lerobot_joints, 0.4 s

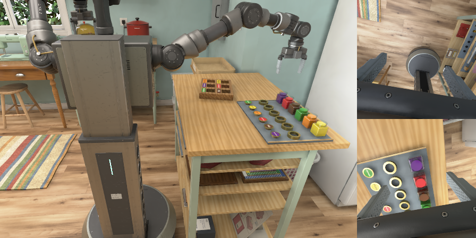R joints -23 123 -61 49 -6 71 -83, 230 -887 1035, 0 0 -100, 4 -100 0, 110. L joints 145 15 -133 83 -77 54 142, 535 236 1181, 0 0 -100, 0 -100 0, 110. Torso joints 662. Base. Camera -893 -234 1390, 87 -5 -49, -6 -100 1
{"right_j1.pos": -22.7, "right_j2.pos": 123.1, "right_j3.pos": -61.0, "right_j4.pos": 48.5, "right_j5.pos": -6.3, "right_j6.pos": 71.5, "right_j7.pos": -82.7, "right_grip.pos": 100, "left_j1.pos": 145.1, "left_j2.pos": 15.5, "left_j3.pos": -133.3, "left_j4.pos": 82.5, "left_j5.pos": -77.2, "left_j6.pos": 54.5, "left_j7.pos": 142.2, "left_grip.pos": 100, "t1.pos": 662.3, "forward.pos": 0.0, "left.pos": 0.0, "turn_left.pos": 0.0}

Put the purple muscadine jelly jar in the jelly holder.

{"right_j1.pos": -26.1, "right_j2.pos": 119.9, "right_j3.pos": -58.3, "right_j4.pos": 50.6, "right_j5.pos": -5.6, "right_j6.pos": 66.1, "right_j7.pos": -81.8, "right_grip.pos": 60, "left_j1.pos": 145.0, "left_j2.pos": 15.4, "left_j3.pos": -133.3, "left_j4.pos": 82.4, "left_j5.pos": -77.2, "left_j6.pos": 54.5, "left_j7.pos": 142.2, "left_grip.pos": 100, "t1.pos": 662.3, "forward.pos": 0.0, "left.pos": 0.0, "turn_left.pos": 0.0}
